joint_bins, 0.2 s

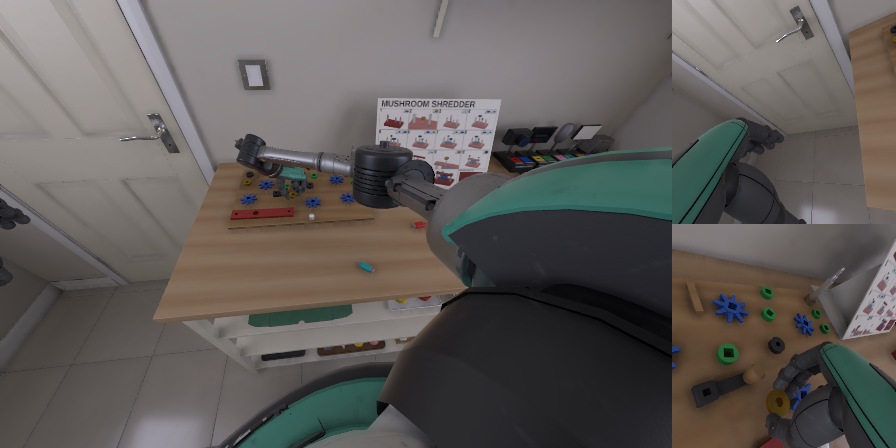R joints 72 23 -77 50 -142 95 -70, 614 -287 49, -1 0 -100, 13 -99 -1, 23, tips 16 28 124, 24 67 125, 6 65 125, -9 41 57, -21 41 52. L joints 53 41 -30 118 44 -105 41, 487 189 279, 0 0 -100, -100 0 0, 96, tips 15 12 123, 21 -106 124, 4 -106 125, -13 -107 122, -28 -104 102. Torso joints 351. Base. Head -37 46. Camera 79 -48 527, 53 -42 -74, -60 -80 2

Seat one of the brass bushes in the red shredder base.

140 139 124 142 142 148 141 23 128 128 128 128 128 128 128 128 128 127 129 128 128 129 127 128 128 128 128 128 128 128 255 128 128 128 128 128 128 128 128 128 128 128 128 128 128 128 128 128 128 128 128 128
